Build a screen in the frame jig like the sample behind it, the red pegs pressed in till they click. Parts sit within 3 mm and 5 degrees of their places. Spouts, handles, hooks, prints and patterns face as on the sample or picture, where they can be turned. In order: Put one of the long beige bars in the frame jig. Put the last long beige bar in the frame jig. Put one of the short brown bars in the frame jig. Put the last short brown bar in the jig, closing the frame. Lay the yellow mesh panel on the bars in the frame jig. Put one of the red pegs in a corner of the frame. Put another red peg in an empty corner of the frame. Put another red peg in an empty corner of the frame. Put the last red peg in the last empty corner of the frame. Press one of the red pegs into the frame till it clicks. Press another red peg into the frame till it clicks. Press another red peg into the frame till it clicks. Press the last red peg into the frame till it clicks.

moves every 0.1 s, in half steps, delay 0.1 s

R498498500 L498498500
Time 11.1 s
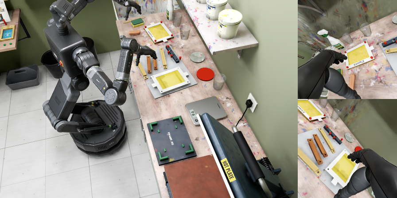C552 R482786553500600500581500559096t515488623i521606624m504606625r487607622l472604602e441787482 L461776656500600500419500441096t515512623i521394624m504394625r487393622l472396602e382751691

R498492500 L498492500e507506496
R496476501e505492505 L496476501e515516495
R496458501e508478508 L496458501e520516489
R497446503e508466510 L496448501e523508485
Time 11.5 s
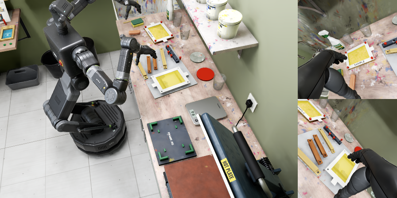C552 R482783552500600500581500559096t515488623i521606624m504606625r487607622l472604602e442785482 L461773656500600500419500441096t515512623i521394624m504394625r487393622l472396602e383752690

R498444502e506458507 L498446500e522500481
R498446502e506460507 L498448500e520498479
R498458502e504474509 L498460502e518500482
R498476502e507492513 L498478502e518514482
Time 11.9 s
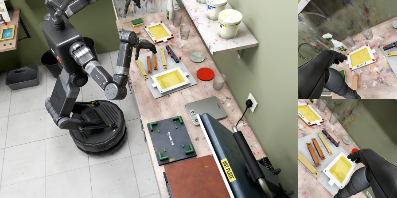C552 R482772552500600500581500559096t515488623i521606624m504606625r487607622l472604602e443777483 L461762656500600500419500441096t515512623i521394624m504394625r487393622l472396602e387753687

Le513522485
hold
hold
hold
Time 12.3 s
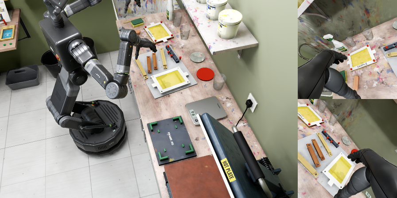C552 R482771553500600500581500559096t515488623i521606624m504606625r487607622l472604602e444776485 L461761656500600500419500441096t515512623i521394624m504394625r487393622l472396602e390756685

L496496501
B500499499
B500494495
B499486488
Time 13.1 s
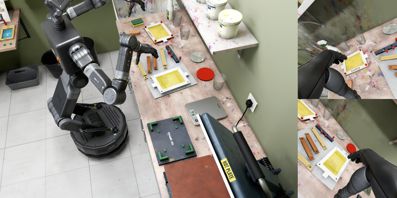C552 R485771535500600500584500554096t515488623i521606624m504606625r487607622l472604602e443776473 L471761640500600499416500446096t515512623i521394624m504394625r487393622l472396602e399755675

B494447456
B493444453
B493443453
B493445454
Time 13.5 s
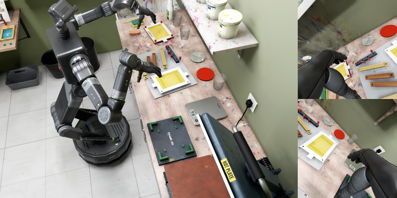C552 R488771498500600500591500542096t515488623i521606624m504606625r487607622l472604602e438776444 L488761604500600500409500458096t515512623i521394624m504394625r487393622l472396602e420755649

B494448457
B494453460
B495459465
B497467472
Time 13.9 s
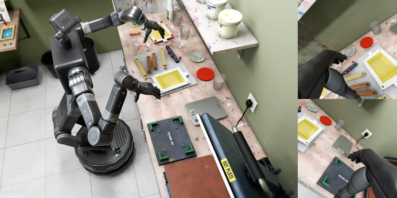C552 R486771464500600500595500531096t515488623i521606624m504606625r487607622l472604602e429776414 L498761569500600500405500469096t515512623i521394624m504394625r487393622l472396602e438755622

B498476480
R499496506 B499486489
B500494495
B502493494
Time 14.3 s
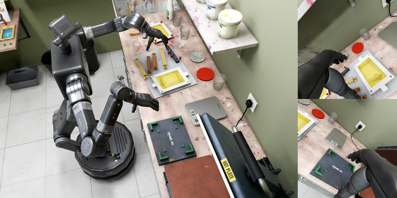C552 R484771449500600501597500526096t515488623i521606624m504606625r487607622l472604602e424775401 L502761554500600500403500474096t515512623i521394624m504394625r487393622l472396602e445756607

B505484486
B508473477
B510463469
B511455463
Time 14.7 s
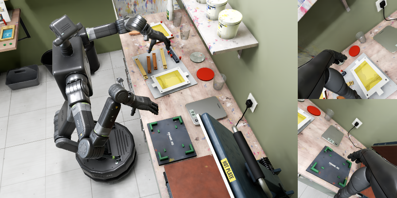C552 R483770440500600500598500522096t515488623i521606624m504606625r487607622l472604602e422776394 L506761544500600499402500479096t515512623i521394624m504394625r487393622l472396602e451755599

B513449458
B514445454
B514445453
B513445453
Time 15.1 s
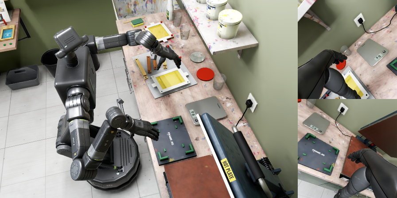C552 R483771406500600500600500509096t515488623i521606624m504606625r487607622l472604602e416776371 L518761506500600500400500491096t515512623i521394624m504394625r487393622l472396602e469755571

B513446454
B513449457
B512455462
B509463469
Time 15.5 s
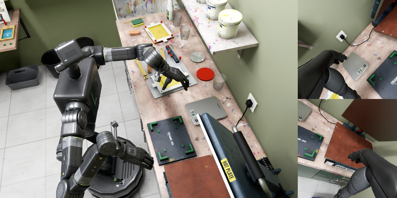C552 R476771373500600501600500496096t515488623i521606624m504606625r487607622l472604602e405776347 L524761468500600500400500504096t515512623i521394624m504394625r487393622l472396602e484755539

B507472476
B505482484
hold
hold
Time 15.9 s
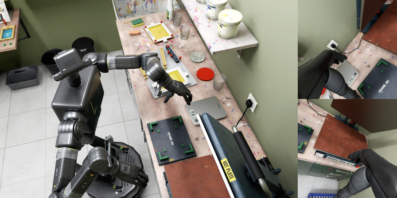C552 R471771358500600500599500490096t515488623i521606624m504606625r487607622l472604602e398775334 L525761450500600500401500510096t515512623i521394624m504394625r487393622l472396602e491756520

hold
hold
hold
hold
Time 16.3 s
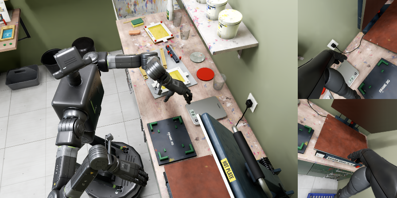C552 R471771360500600500600500490096t515488623i521606624m504606625r487607622l472604602e398775334 L525761451500600500401500510096t515512623i521394624m504394625r487393622l472396602e491756520

hold
hold
hold
E501500
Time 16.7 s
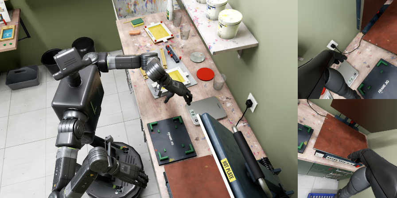C552 R471771358500600501599500490096t515488623i521606624m504606625r487607622l472604602e398776334 L525761450500600500401500510096t515512623i521394624m504394625r487393622l472396602e491755519

E513500
E537501
L498498499 E570501
R499498502 E603502
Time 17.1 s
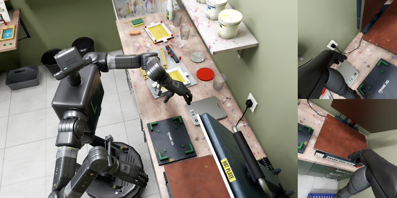C552 R471771359500600500600500490096t515488623i521606624m504606625r487607622l472604602e398776334 L525761450500600500401500510096t515512623i521394624m504394625r487393622l472396602e491755519

E630502
E648502
E656502
E651502
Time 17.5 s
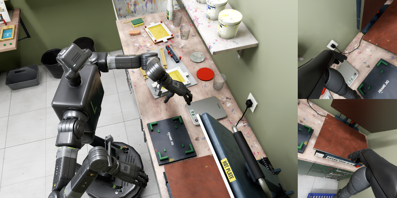C552 R472771359500600500600500490096t515488623i521606624m504606625r487607622l472604602e398776334 L525761450500600500401500510096t515512623i521394624m504394625r487393622l472396602e491755519

E636502
E611502
E577501
hold
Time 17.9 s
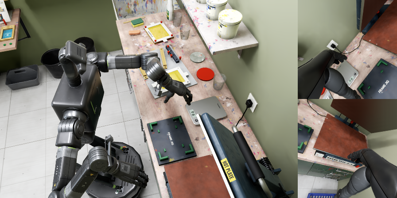C552 R471771359500600500600500490096t515488623i521606624m504606625r487607622l472604602e398776334 L525761450500600500401500510096t515512623i521394624m504394625r487393622l472396602e491755519

hold
hold
hold
hold
hold
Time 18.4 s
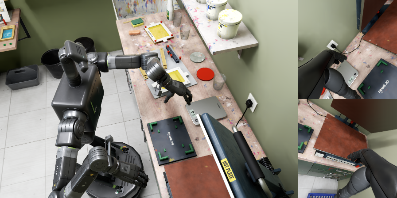C552 R471771359500600500600500490096t515488623i521606624m504606625r487607622l472604602e398776334 L525761450500600500401500510096t515512623i521394624m504394625r487393622l472396602e491755519

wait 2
Li501500500r500507501l500501500
Li502500500m501500500r500533498l502518507
Lm502500500r502561474l505549500
Li502500500r502553453l507562474
Lr504528453l505542454
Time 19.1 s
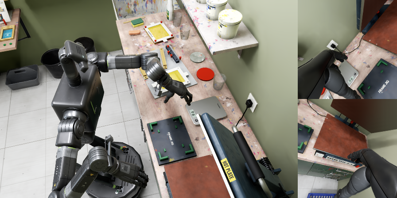C552 R471771359500600500600500490096t515488623i521606624m504606625r487607622l472604602e398776334 L525761450500600500401500510096t515512623i523395624m505394625r486432617l473419609e491755519

Lr502506474l503515462
Lr500501492l500499483
Lr500500495l501499494
Rt500505501i500495501m500495500r500495500l500497502 L498500506t500495501i500508501m500505500l500499496
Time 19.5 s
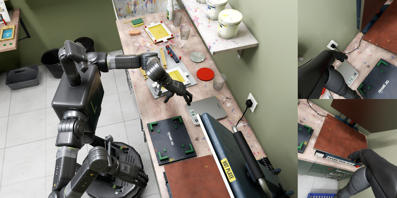C552 R471771359500600500600500490096t515488623i521606624m504606625r487607622l472604602e398776334 L525761450500600500401500510096t515512623i524395624m506394625r490460570l478461563e491755519

R499500504t500510501i500490501m500489500r500489500l500492504 L500502513t500490501i500514501m500511500r500500497e501496511
R498502506500498500500t500511501i500488501m500488500r500488500l500491504 L503506530500498500500t500489501i500514500m500512500l500500499e501492530
R497506510500494500500t500513500i500488500m500488500r500488500l501492504 L505510556500496500500t500487500i500511500m500512500e500486563
R496510511500492500500t500512500i500489500m500488500r500488500l501494503 L507516580500494500500t500488500i500512500m500512500e497480587
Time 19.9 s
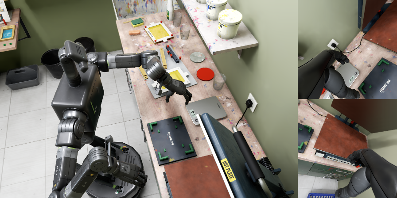C552 R471772359500600500600500491080t515499624i521594626m504595625r488595622l472596606e398776334 L526762453500600500400500509078t515501624i524410625m506406625r490460566l478461559e491755522

R495512515500492500500t500512500i500489500m500488500r500488500l500490502 L507520599500492500500t500488500i500512500m500512500e488476612
R493516515500492500500t500513500i500489500m500488500r500488500l500489502 L506526609500492500500t500487500i500512500m500512500e479474622
R493518515500490500500t500511500i500489500m500489500r500490500l500489500e498528508 L504528611500492500500t500489500i500511500m500512500e472480617
R494524513500490500500i500497499m500498499r500495500e494528506 L499536611500490500500t500490500i500505500m500512500e471504608
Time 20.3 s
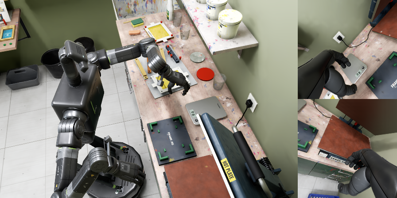C552 R471775361500600501600500497049t515515624i521579626m504579625r488579622l472583610e398781335 L527767473500600500400500504047t515485624i524425625m506421625r490460566l479461560e489751542

R494528513500490500500t500498500i500498500m500499500l500501500e489526507 L496542608499490502500t500492500i500504500m500505500e468526597
R494526511498490499500t500501500i500498500m500498500r500498500l500497500e491526508 L492542609499492502500t500497500m500504500
R496526513498490499500t501511498i500492499m500496500 L490542608500492500500t500497500
R496532513500490500500t500501500i500499500m500499500l500499500 L485550611500490500500t500496499i499503499m500504499r500500499
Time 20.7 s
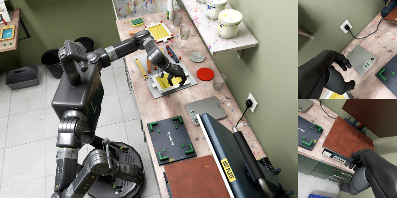C552 R470780363500600500600500504042t515518624i521574625m504575625r488575622l473578609e397786337 L526775494500600500400500498032t515477624i524430625m506430625r490460566l479461560e482754563

R495532515500490500500t500499500i500501500m500499500l500499500e484524510 L483552610500490500500t500499500i500501500m501500500
R494532513500490500500e476518509 L477554608500490500500
R494532513500490500500 L474554605500490500500i500499500
R494534513500490500500 L469556606500490500500i500499500
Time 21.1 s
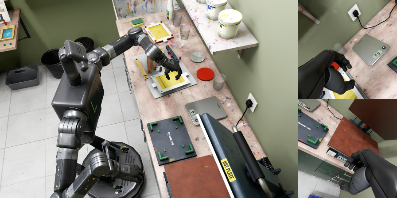C552 R469787366500600500599500511039t515520624i521574625m504574625r488574622l473577609e394791338 L523786515500600500400500491030t515476624i524431625m507431625r490460566l479461559e470761581

R496534513500492500500 L466556603502492501500
R498534514500492500500 L463558601502490501500
R496534511500490500500 L457558599500490500500
R496534511499490502500 L453558598500490500500
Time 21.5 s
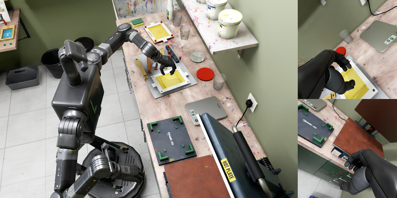C552 R468794368500600500599500517039t515520624i521574625m504574625r488574622l473576609e392798342 L516797535500600500401500485030t515476624i524431625m507430625r490460566l479461559e452765596

R496532511500490500500 L450556595500490500500
R496530511500490500500 L447556592499490502500r500500501
R496530511500490500500 L443556591499490502500
R496526511500490500500 L440552588500492500500
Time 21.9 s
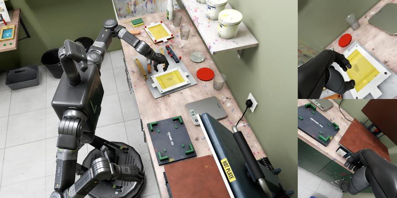C552 R467801370500600500597500524039t515520624i521574625m504574625r488574622l473576609e390803345 L505809554500600500402500478030t515476624i524431625m507430625r490460566l479461560e429763605

R497526510500490500500 L436550586500492500500
R497524510500492500500 L433548583500490500500
R499522508500492500500 L431546581500490500500e398460492
R499518508500494500500 L428544577500490500500
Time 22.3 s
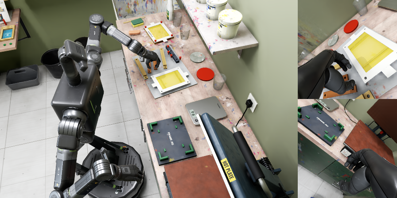C552 R466806373500600500596500529039t515520624i521574625m504574625r488574622l473576609e388807348 L492819571500600500404500472030t515476624i524431625m507430625r490460566l479461560e407755608

R501514504500494500500 L427540575500492500500
R501510503 L427536569501492503500
R502508501 L431532562501492503500
L441528550500492500500
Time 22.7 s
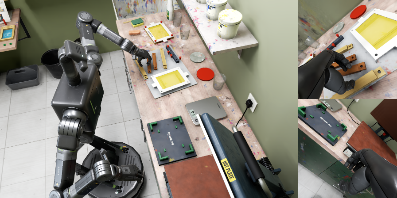C552 R466808374500600500595500533039t515520624i521574625m504574625r488574622l473576609e387809349 L477827586500600500406500467030t515476624i524431625m507430625r490460566l479461560e389747604

R503502499 L458522537
L477516520500498500500
L491510510
L499506502
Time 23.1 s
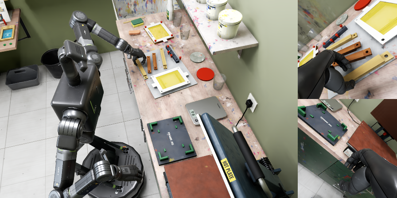C552 R466809374500600500595500533039t515520624i521574625m504574625r488574622l473576609e386810349 L469831592500600500407500464030t515476624i524431625m507430625r490460566l479461560e381743601

hold
hold
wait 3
R504500499 L503498497
L505498497
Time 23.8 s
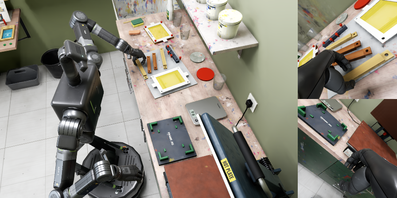C552 R466809374500600500595500533039t515520624i521574625m504574625r488574622l473576609e386810349 L469832592500600500407500464030t515476624i524431625m507430625r490460566l479461560e381743601

hold
hold
hold
L504504501
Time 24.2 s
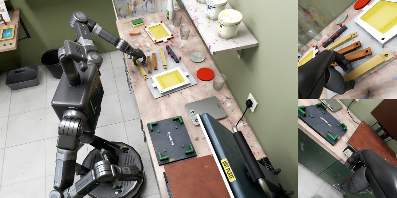C552 R466809374500600500595500533039t515520624i521574625m504574625r488574622l473576609e386809349 L470832592500600500407500464030t515476624i524431625m507430625r490460566l479461560e381744601

L506510502
L506514500
L504516499
L503518499
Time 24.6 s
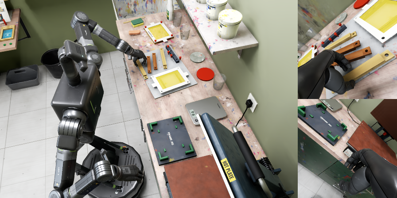C552 R466809374500600500595500533039t515520624i521574625m504574625r488574622l473576609e386809349 L470834592500600500407500464030t515476624i524431625m507430625r490460566l479461560e382745601

L500518500
L501514498
L502512501
hold
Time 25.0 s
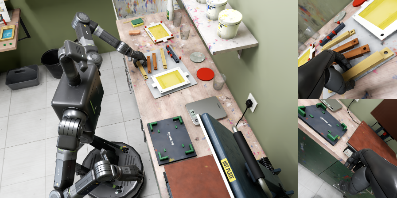C552 R466809374500600500595500533039t515520624i521574625m504574625r488574622l473576609e386809349 L470837592500600500407500464030t515476624i524431625m507430625r490460566l479461560e384747602

hold
hold
Lt500497500i500503500m500503500
Lt500495500i500505500m500505500
Lt500495500i500505500m500505500
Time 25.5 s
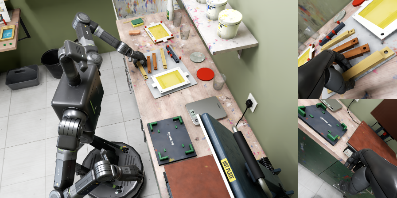C552 R466809374500600500595500533039t515520624i521574625m504574625r488574622l473576609e386809349 L470838593500600500407500464027t515475624i524432625m507432625r490460566l479461560e384747602

Lt500495500i500505500m500505500
Lt500499500i500501500m499501500
Lt500493498i499503499m499503498r500499499l500500499
Lt501486496i499506498m499506497r500500497l501500497
Lt502482494i499508497m500508496
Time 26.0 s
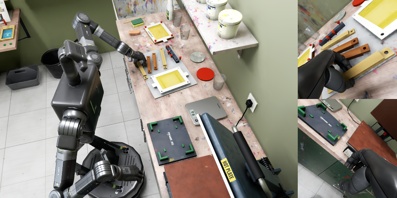C552 R466809374500600500595500533039t515520624i521574625m504574625r488574622l473576609e386809349 L470838592500600500407500464022t515473625i524435626m506435625r490460566l479461559e384747602

Lm500508497r500500497l501499497
Li499509497r500500497l501500497
L503496499i499509498r500500497l500500498
L503486499r500500497l500500498
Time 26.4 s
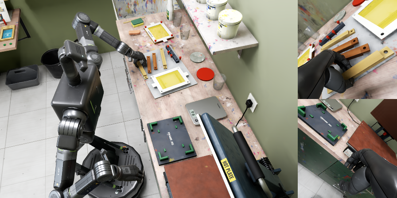C552 R466809374500600500595500533039t515520624i521574625m504574625r488574622l473576609e386809349 L470838593500600500407500464020t515471624i524436625m506436625r490460562l479460555e384747602

L503474497
L512456489r500499497l500499498e491488495
L525444481
L549436461
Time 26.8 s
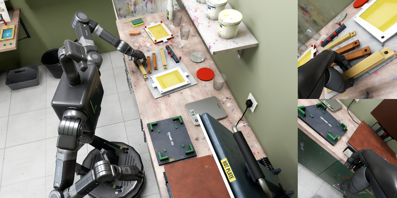C552 R466809374500600500595500533039t515520624i521574625m504574625r488574622l473576609e386809349 L471833592500600500407500464020t515471624i524436625m506436625r491460559l479460553e383745602

L567438444500502500500t501483495r499499498l500499499
L580448429
L582464424498504499500
L584480418r500498499l500499499
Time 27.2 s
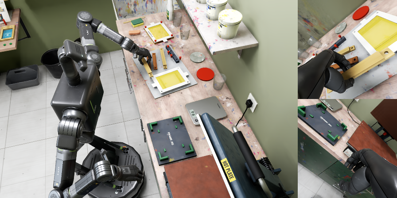C552 R466809374500600500595500533039t515520624i521574625m504574625r488574622l473576609e386809349 L482822582500600500407500465020t515471624i524436625m506436625r490459557l478459552e391747605

L580490417
L577498414500502500500
L574498410
L572498408498504499500
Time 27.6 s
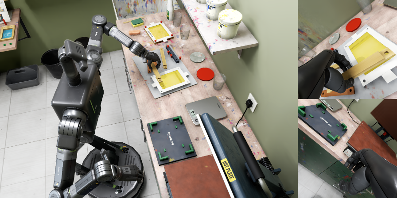C552 R466809374500600500595500533039t515520624i521574625m504574625r488574622l473576609e386809349 L498819566500600499406500466020t515471624i524436625m506436625r490457556l478458551e414758608

L569498405
L565500404
L560500402501504498500
L556500400e607534444
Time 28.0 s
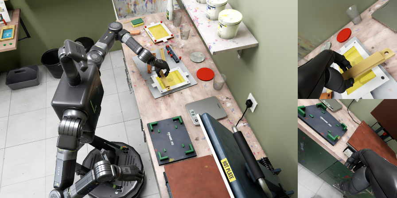C552 R466809374500600500595500533039t515520624i521574625m504574625r488574622l473576609e386809350 L511819547500600498405499468020t515471624i524436625m506436625r490457556l478458551e438769602

L552500399498504499500e600526438
L549498396
L545498395498502499500
L539498393
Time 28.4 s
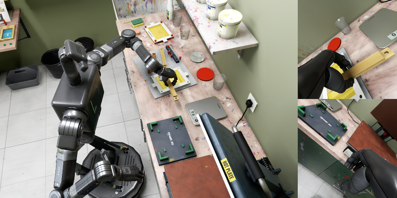C552 R466809374500600500595500533039t515520624i521574625m504574625r488574622l473576609e386809349 L521819530501600498405500470020t515471624i524436625m506436625r490457556l478458551e458775590

L536500392501504498500
L531500392e569510411
L527498391498504499500e563502409
L523498392
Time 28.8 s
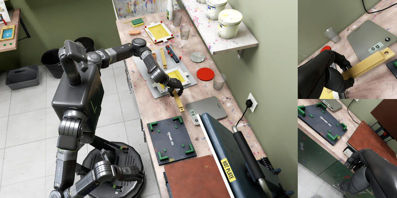C552 R466809373500600500595500533039t515520624i521574625m504574625r488574622l473576609e386809349 L529819506501600498404500472020t515471624i524436625m506436625r490457556l478458551e474779573

L520500389498502499500
L515502389499502497500
L512504388
L507510389498504499500e527504399
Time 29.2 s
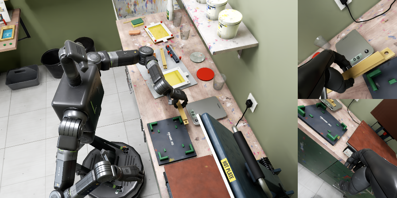C552 R466809373500600500595500533039t515520624i521574625m504574625r488574622l473576609e386809349 L533819486501600497404500473020t515471624i524436625m506436625r490457556l478458551e484780553

L504516392e520502401
L501520399e512506407
L500522411499502497500e505510415
L498522436e499512439
